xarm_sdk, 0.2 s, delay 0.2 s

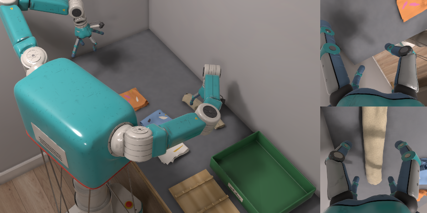R 586 -180 65, 0 2 -100, -59 81 2, 118, tips 0 -66 123, 66 0 123, 0 66 123, -66 0 123. L 386 389 211, 8 -13 -99, 4 -99 13, 69, tips 0 41 123, 97 0 108, 0 -42 123, -96 0 109. Base. Camera -490 -829 1484, 49 43 -76, 67 -74 2
right.set_servo_cartesian([586.4, -180.2, 65.0, 179.1, 0.7, -144.0])
right.set_gripper_position(797)
right.move_thumb(0.0, -65.9, 123.0)
right.move_index(65.7, 0.0, 123.3)
right.move_middle(0.0, 65.8, 123.2)
right.move_ring(-65.5, 0.0, 123.3)
left.set_servo_cartesian([386.4, 388.8, 211.4, 172.5, -4.1, 3.0])
left.set_gripper_position(468)
left.move_thumb(0.0, 41.3, 123.2)
left.move_index(96.5, 0.0, 108.2)
left.move_middle(0.0, -41.5, 123.1)
left.move_ring(-96.2, 0.0, 108.6)
base.move(0.0, 0.0, 0.0)

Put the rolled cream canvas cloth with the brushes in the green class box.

right.set_servo_cartesian([585.9, -184.5, 35.4, 179.1, 0.6, -144.5])
right.set_gripper_position(796)
right.move_thumb(0.0, -66.2, 123.7)
right.move_index(66.1, 0.0, 123.2)
right.move_middle(0.0, 65.4, 123.4)
right.move_ring(-66.0, 0.0, 123.5)
left.set_servo_cartesian([386.4, 388.9, 211.4, 172.5, -4.1, 3.0])
left.set_gripper_position(471)
left.move_thumb(0.0, 41.6, 123.3)
left.move_index(96.6, 0.0, 108.1)
left.move_middle(0.0, -42.1, 123.1)
left.move_ring(-96.8, 0.0, 108.3)
